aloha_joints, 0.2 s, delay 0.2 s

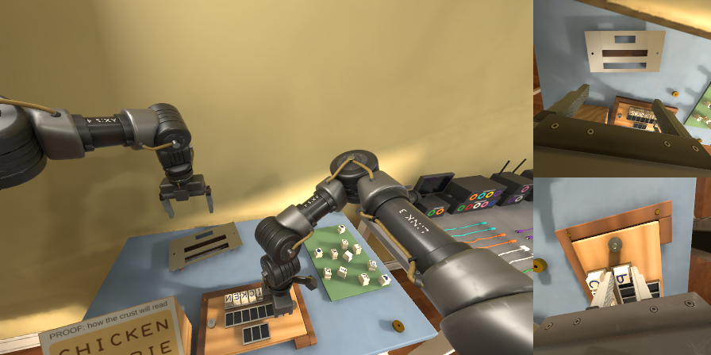R joints 93 9 -117 123 -66 -11 111, 371 -95 51, 0 0 -100, -100 0 0, 31. L joints 116 10 -117 77 -75 29 155, 597 139 263, 0 0 -100, 0 -100 0, 110. Torso joints 802. Base. Camera 138 -17 659, 83 -16 -54, -19 -98 0
[2.018, 0.182, -2.034, 1.347, -1.304, 0.511, 2.702, 1.00, 1.627, 0.155, -2.035, 2.142, -1.155, -0.189, 1.932, 0.28, 0.802, 0.000, 0.000, 0.000]

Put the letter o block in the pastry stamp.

[2.019, 0.183, -2.033, 1.350, -1.304, 0.510, 2.704, 1.00, 1.669, 0.160, -2.007, 2.177, -1.170, -0.150, 1.963, 0.28, 0.802, 0.000, 0.000, 0.000]
